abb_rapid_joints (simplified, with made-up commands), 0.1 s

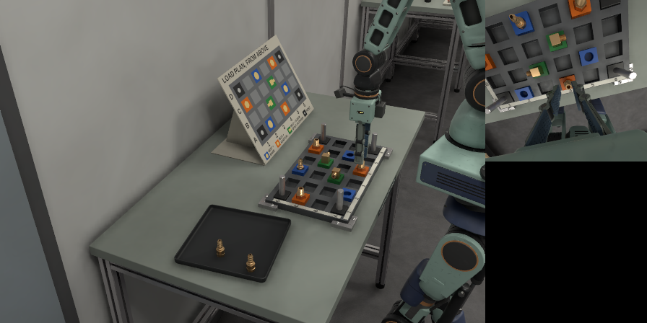R joints -25 17 -11 144 10 20 -11, 306 70 85, -1 0 -100, 27 -96 0, 28. Torso joints 433. Base. Camera -336 1234 871, 59 -62 -53, -74 -67 -4
MoveAbsJ [-25.0,17.1,-11.4,143.5,9.9,20.4,-10.8], v10, fine, tool0;
g_MoveTo 28.4;
Set_torso [433.3];
Set_base [0.0,0.0,0.0];

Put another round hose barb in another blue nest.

MoveAbsJ [-33.3,11.9,-13.4,140.4,6.0,28.6,-0.1], v400, fine, tool0;
Set_base [0.1,-0.2,0.0];
